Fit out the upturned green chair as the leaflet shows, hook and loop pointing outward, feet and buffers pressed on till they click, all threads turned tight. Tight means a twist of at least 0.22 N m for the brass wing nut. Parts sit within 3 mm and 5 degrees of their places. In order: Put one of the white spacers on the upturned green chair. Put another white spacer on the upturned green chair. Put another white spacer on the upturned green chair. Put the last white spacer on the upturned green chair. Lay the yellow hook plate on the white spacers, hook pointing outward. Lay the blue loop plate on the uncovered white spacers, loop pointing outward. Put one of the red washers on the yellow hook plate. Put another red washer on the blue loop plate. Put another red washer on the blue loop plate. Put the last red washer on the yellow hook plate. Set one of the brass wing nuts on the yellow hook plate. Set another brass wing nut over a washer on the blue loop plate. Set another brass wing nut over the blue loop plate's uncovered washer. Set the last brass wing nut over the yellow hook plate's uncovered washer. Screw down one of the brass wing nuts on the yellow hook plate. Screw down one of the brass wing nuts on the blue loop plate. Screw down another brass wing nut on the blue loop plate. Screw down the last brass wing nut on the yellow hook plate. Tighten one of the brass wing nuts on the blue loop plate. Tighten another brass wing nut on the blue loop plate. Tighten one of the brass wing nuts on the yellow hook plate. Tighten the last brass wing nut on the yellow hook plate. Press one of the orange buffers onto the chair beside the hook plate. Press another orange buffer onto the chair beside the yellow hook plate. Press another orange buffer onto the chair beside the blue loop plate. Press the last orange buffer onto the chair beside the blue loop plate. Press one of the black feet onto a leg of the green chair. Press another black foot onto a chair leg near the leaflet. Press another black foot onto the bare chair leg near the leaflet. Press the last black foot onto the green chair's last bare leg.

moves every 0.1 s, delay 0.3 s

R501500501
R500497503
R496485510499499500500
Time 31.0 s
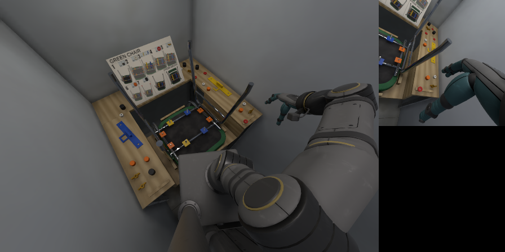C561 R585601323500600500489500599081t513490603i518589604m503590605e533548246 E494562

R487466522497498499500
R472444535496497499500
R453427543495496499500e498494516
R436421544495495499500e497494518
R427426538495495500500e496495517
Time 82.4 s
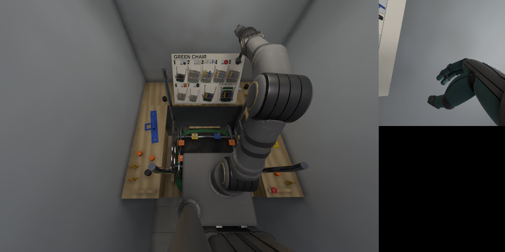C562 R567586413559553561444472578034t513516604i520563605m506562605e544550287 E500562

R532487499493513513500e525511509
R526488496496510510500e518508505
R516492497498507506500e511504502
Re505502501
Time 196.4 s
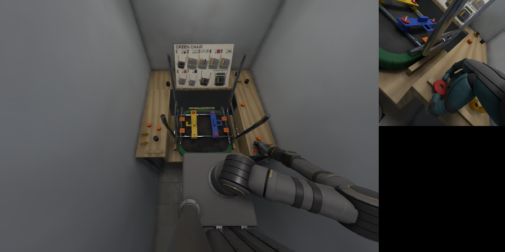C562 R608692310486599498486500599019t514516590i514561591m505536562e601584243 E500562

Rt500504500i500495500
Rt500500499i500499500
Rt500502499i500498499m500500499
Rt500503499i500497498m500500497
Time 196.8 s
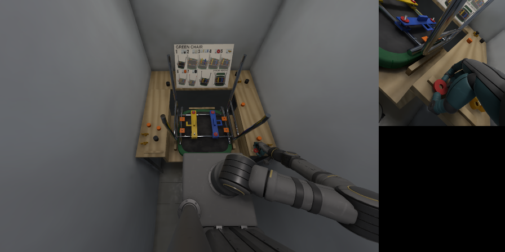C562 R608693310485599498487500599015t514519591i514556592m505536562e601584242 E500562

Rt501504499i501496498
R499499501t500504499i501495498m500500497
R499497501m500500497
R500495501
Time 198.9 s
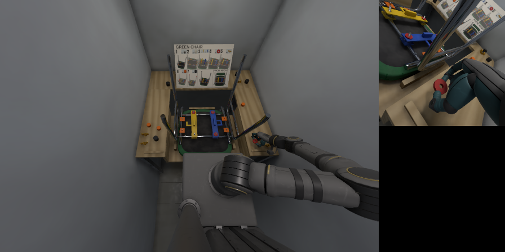C562 R604682323487599495463500593012t514521591i515555591m505537554e601578254 E500562

R479492543499474499500
R478492541499474498500
R476491539499474498500
R474491537499474497500
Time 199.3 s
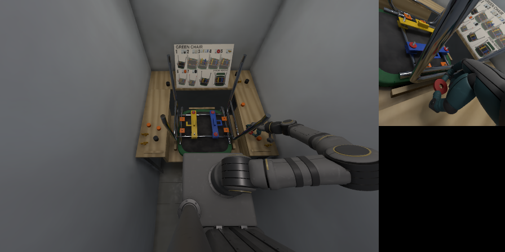C562 R599678336490599490438502578012t514521591i515555591m505537554e603579267 E500562

R470491534498474497500
R466491530498474497500
R460493525498474498500
R455495519498474498500
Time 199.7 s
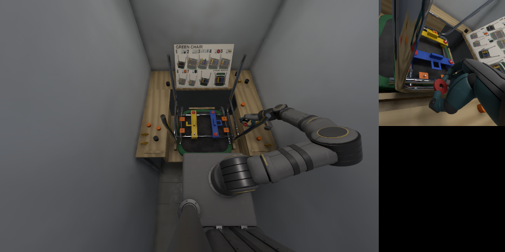C562 R592676348495599487419504558012t514521591i515555591m505537554e602582281 E500562

R450498512497474498500
R445501505497474499500
R440506498497474500500
R436510492497474501500
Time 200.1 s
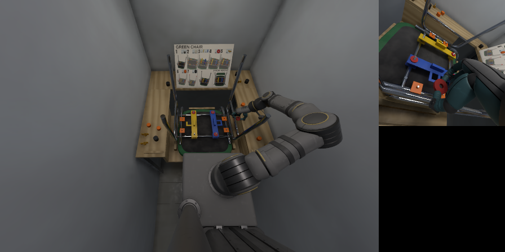C562 R580673357502599484406507532012t514521591i515555591m505537554e598583293 E500562

R433513487497474502500
R431516484498474503500
R430519481498474504500
R430522479498474504500
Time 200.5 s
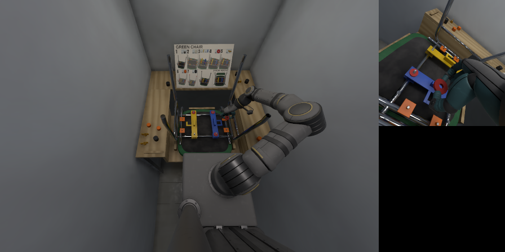C561 R557674359508598483400509504012t514521591i515555591m505537554e587583305 E500562

R431525478499474504500
R433527477499475504500
R438529478499476504500
R445531479499477504500
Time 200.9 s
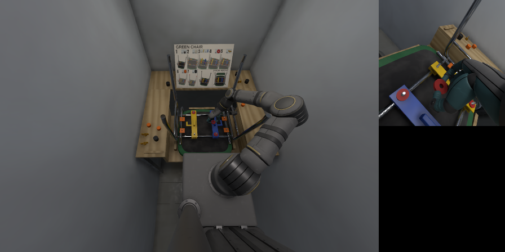C561 R535680354510598483403505475012t514521591i515555591m505537554e580586314 E500562

R459530483500481503500
R473526488500485503500
R486517493
hold
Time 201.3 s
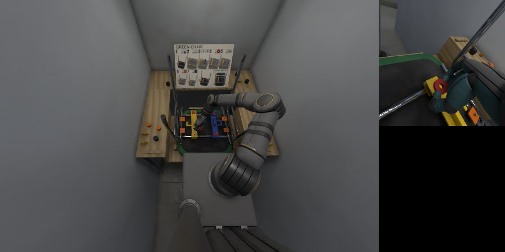C561 R515689347510598484413501450012t514521591i515555591m505537554e571594323 E500562

R498503499
hold
hold
hold
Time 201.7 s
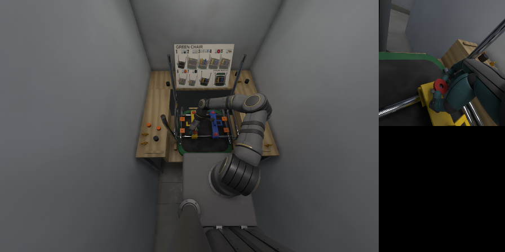C561 R509695344510598485420499439012t514521591i515555591m505537554e565600327 E500562

R500502500500500499500
R501504500
R501504499
R501504500
R500504500
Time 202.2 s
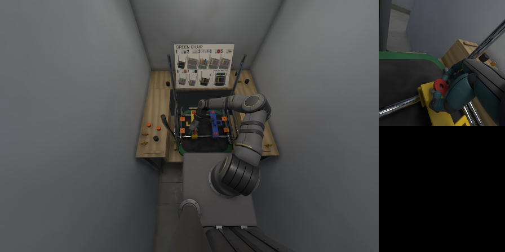C561 R508696344510598485421499439012t514521591i515555591m505537554e565600327 E500562

R500505500
R500505499
R501506499
hold
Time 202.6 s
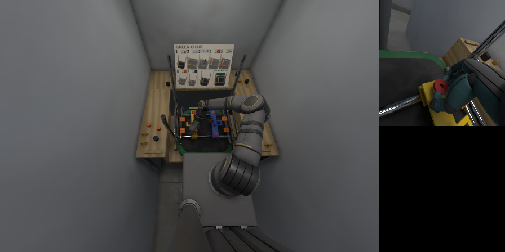C561 R508697344511598485421500439012t514521591i515555591m505537554e564601327 E500562

hold
hold
hold
R500505500
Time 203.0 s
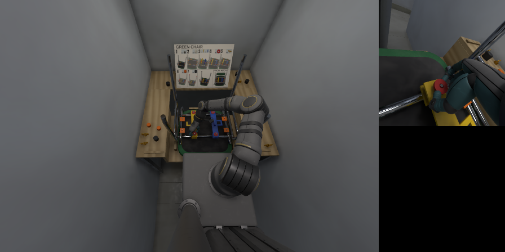C561 R508699343511598485421500439012t514521591i515555591m505537554e564602327 E500562

R500509500
R500511500
R500508500t499501499i500496499
Ri500499500
Rt500499500i500501500
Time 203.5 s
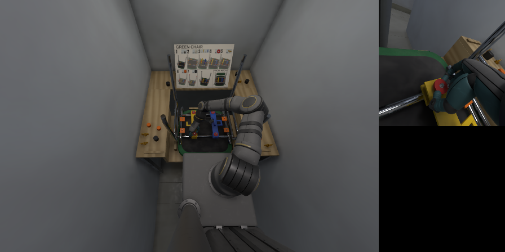C561 R508700343511598485421500439012t514521591i515555591m505537554e564603328 E500562

Rt500498500
Rt500497500i500502500
Rt500497501i500503501
Rt499494501i499508501m500500501
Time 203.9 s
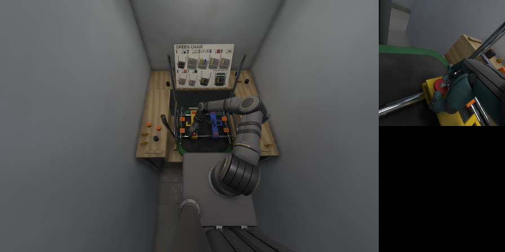C561 R508702343511598485421499439013t514521590i514556591m505537554e563604328 E500562

Rt498491501i498511501m500499504
Rt498491501i498511501m500499506
Rt498493500i498509501m500500505
Rt499495500i499507501m500500504
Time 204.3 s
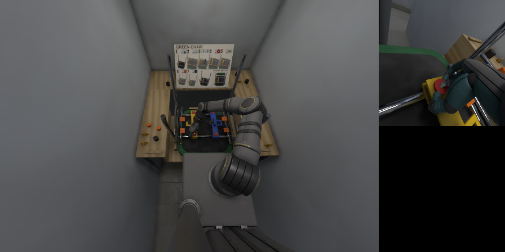C561 R508702343511598485421500439016t514519590i515558591m505537554e563604328 E500562

Rt500498500i500502501m500500503
Rt500501500i500496500m500500501
Rt500504500i501493499m500500498
Ri501494499
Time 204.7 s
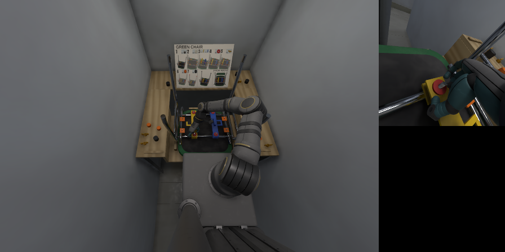C561 R508702343511598485421500439028t513512590i513569592m505536560e563604328 E500562

Rt500504500m500500497
Rm500500497
R501500500i501496499
R501493501m500500497
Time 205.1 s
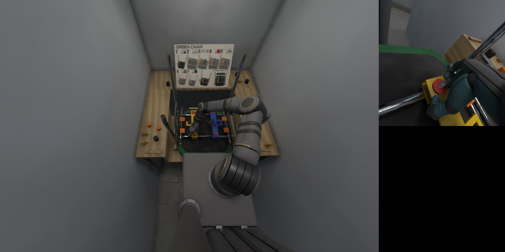C561 R508702344511598486420500439026t513513590i513566591m505536560e563604328 E500562

R501484502i501496499e504492498
R501474502m500500498e507486496
R501468502t500497500i500501500m500500505
R501471503t500497500i499503501
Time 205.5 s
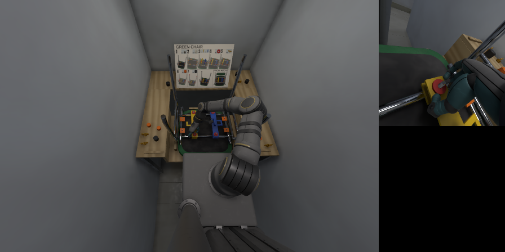C561 R508701344511598485421500439022t513516590i513565591m505536556e563604328 E500562

R500478504m500500505
R500487503m500500503
hold
hold
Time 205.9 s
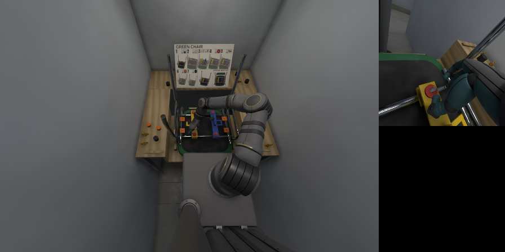C561 R508692344511598486421500439024t513514590i514565591m505536560e565599327 E500562

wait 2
Rt500500501i500501502m500500501
Rt501496507i500506508m499501510
Rt501488512i503515512m499512529
Rt500481512i505521510m499532539
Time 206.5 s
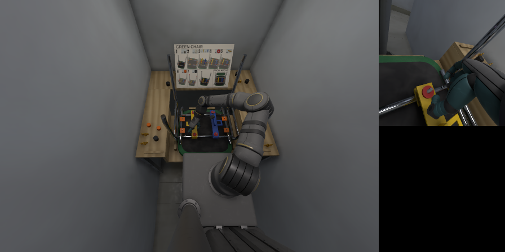C561 R508690345511598485421500439025t513514590i513565592m505536562e566597326 E500562

Rt498481506i504515505m501549532
Rt501487502i505508501m501544516
Rt500494500
Rt500498500m500511500
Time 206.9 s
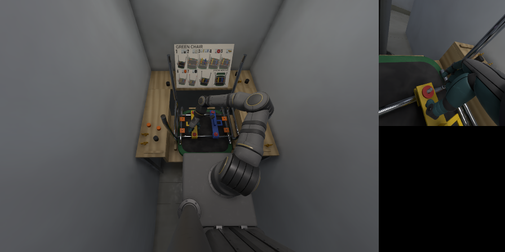C561 R508690345511598485421500439047t514503602i515581604m504545589e566597326 E500562

Rt499499500i501500500
hold
R500499500500502500500
R499498501501506500500
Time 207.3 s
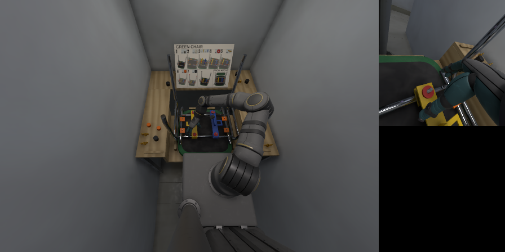C561 R508690345511598485421500439081t514490604i520589604m505588606e566597326 E500562

R496493503501511500500
R492486504501516499500
R484474506500520498500t500510501i500494501m500495500
R476462507500523497500t500515501i500489500m500489499
R469452507500524496500t500515501i500489501m500489500
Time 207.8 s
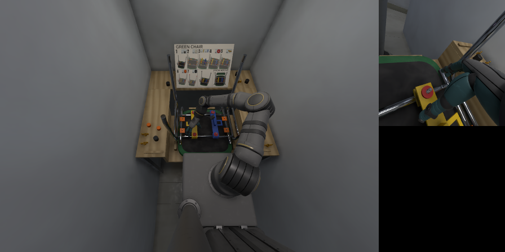C561 R508690345510598485418500443081t513490603i520588605m505589606e567596326 E500562

R464444506501523496500t499512500i500493499m500489500
R461441503502522495500t499512500i500492499m500488500
R460439501504521495500t500506500i500491500m500488500
R459438498505521494500t500506500i500489500m500489500
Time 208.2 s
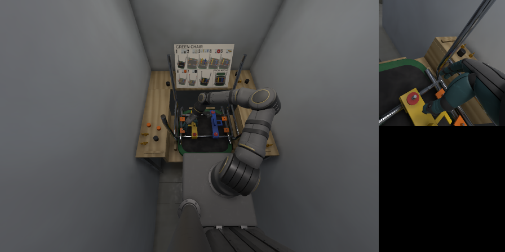C561 R501680347510598483407503464064t513502605i520578606m505580605e566588323 E500562

R459438496506520495500t500504500i500495500m501495500
R458439493507521495500i500495500m501496500
R457441491508521495500t500501500i500498500
R456445489509522495500t501505499i500496499m500495499
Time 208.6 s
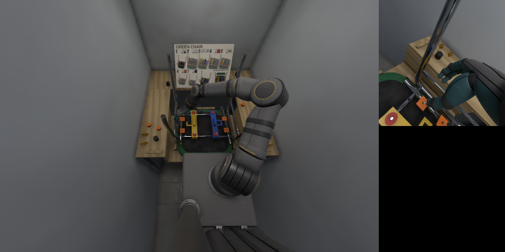C561 R489661348512598484401510487043t513512605i520568606m505567606e560572318 E500562

R455450487509523496500t500501500i500499500m500499500
R455459485510523497500
R457468484509522498500
R460479484508520499500t500499500
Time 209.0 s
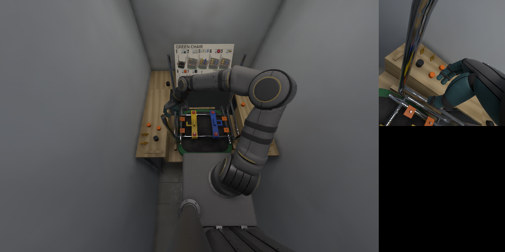C561 R476642346515598490402516511035t513515605i520563605m506563605e549556307 E500562

R464489485507518500500
R467498485506517501500
R471505486505515502500
R473511486505514503500
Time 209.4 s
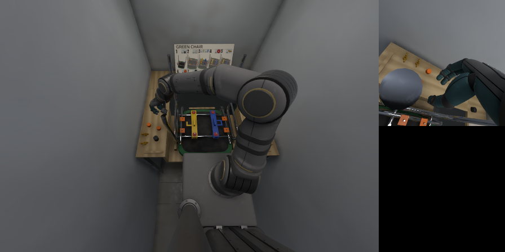C561 R462631341517599496408517535034t513516605i520563606m506563605e537547295 E500562

R476516487504513503500
R477521487503512503500
R479524488502511503500
R480527488502511503500
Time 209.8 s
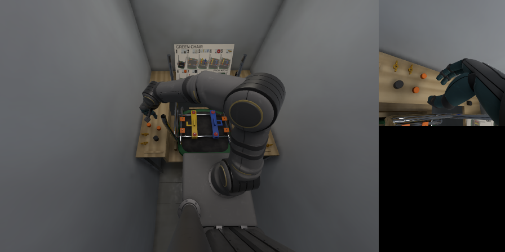C561 R452632337515599499415513552035t513516604i520563606m506563605e529546290 E500562

R481529488502511503500
R481531488501511503500
R481533488501510504500
R482536488501510504500
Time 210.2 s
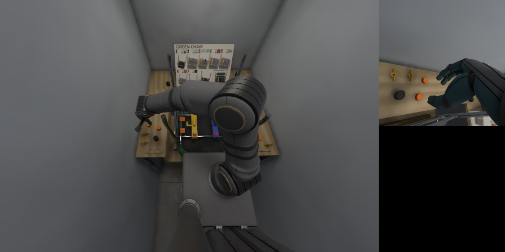C561 R445639333512599500422510562035t513516604i520563606m506563605e522548290 E500562

R482538488501511504500
R482541488500511504500
R482545488500512504500e461524495
R483549488500512504500
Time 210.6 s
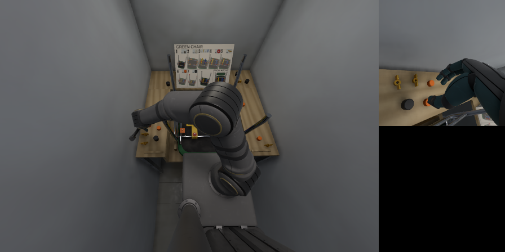C561 R439649329509600500430506571035t513516604i520563606m506563605e512552290 E500562

R484551488500512504500
R487548490499511503500
R490541493499509502500
R495530496500507502500
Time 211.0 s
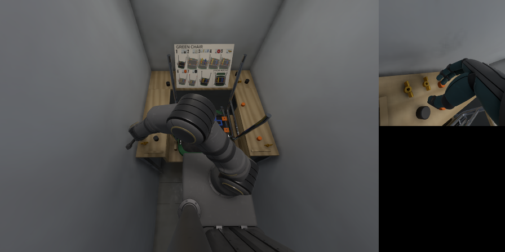C561 R433663325505600499439504579035t513516604i520563606m506563605e500559288 E500562

hold
R500508499
hold
hold
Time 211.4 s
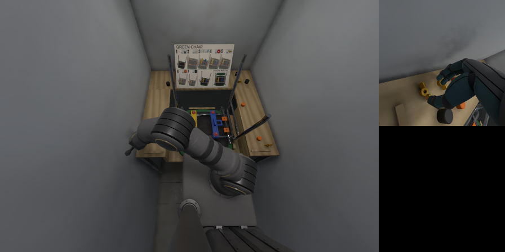C561 R429677322503600498447503585035t513516604i520563606m506563605e490568287 E500562

hold
hold
R500506503499500500500
R500513504
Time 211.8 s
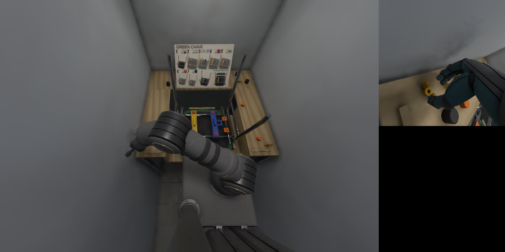C561 R428680322502600499449502586035t513516604i520563606m506563605e489570286 E500562

R500519504
R501521503
R501519501
R501515501t500503500i500496500m500497500
R501510500t500505500i500494500m500495500
